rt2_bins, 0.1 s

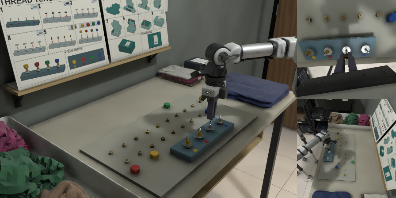R 566 -11 102, 1 0 -100, 32 -95 0, 11. Base. Camera -42 793 597, 70 -59 -40, -64 -77 0

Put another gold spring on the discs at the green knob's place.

0 128 128 126 128 128 128 236 128 128 128
